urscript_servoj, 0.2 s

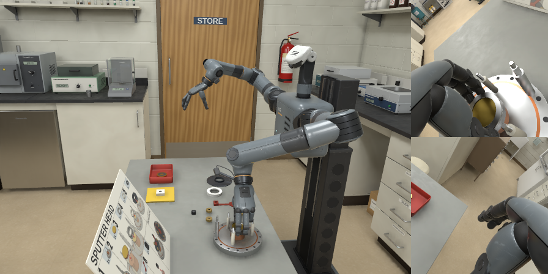R joints 72 101 -50 111 -88 71 -147, 521 -272 291, 1 -1 -100, 100 0 1, 96, tips 17 -13 122, 29 106 123, 6 107 125, -18 107 121. L joints 86 105 -103 114 -115 83 -61, 425 469 62, 1 -1 -100, -2 -100 1, 51, tips 19 -12 124, 27 -81 125, 6 -78 125, -14 -43 56. Torso joints 558. Base. Camera 637 1342 681, -10 -94 -33, -99 10 2
servoj([1.2596, 1.7595, -0.8792, 1.9305, -1.5435, 1.2398, -2.5665]) # right
rq_move(0) # right
set_thumb([0.017, -0.013, 0.122]) # right
set_index([0.029, 0.106, 0.123]) # right
set_middle([0.006, 0.107, 0.125]) # right
set_ring([-0.018, 0.107, 0.121]) # right
servoj([1.4980, 1.8369, -1.7952, 1.9817, -2.0058, 1.4411, -1.0635]) # left
rq_move(118) # left
set_thumb([0.019, -0.012, 0.124]) # left
set_index([0.027, -0.081, 0.125]) # left
set_middle([0.006, -0.078, 0.125]) # left
set_ring([-0.014, -0.043, 0.056]) # left
set_torso([0.558])
set_base([0.000, 0.000, 0.0000])

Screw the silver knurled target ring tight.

servoj([1.2593, 1.7589, -0.8796, 1.9295, -1.5436, 1.2395, -2.5671]) # right
servoj([1.4982, 1.8379, -1.7949, 1.9831, -2.0080, 1.4356, -1.0707]) # left
rq_move(114) # left
set_thumb([0.019, -0.010, 0.124]) # left
set_index([0.027, -0.083, 0.125]) # left
set_middle([0.006, -0.079, 0.125]) # left
set_ring([-0.014, -0.042, 0.056]) # left
set_base([0.000, 0.000, 0.0002])
